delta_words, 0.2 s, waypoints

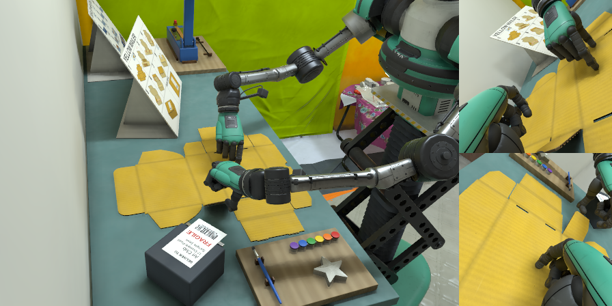R 42 671 957, -1 100 2, 13 2 -99, 49, tips 15 3 124, 15 89 126, 6 44 74, -10 41 66, -21 39 60. L 2 631 756, -38 90 22, 49 40 -77, 31, tips 16 -15 107, 16 -79 107, 6 -43 74, -10 -40 66, -22 -39 60. Base. Camera 689, 2 56 83, 100 -4 0

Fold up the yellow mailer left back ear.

R left 1 down 12 away 1 tipaway 2 open 3t501500500i499508499m500500500r500500500l501499500 L left 11 up 5 away 26 tipnear 5 ccw 1 tipright 5 close 2t502498499m500500500l500500500 B500500500
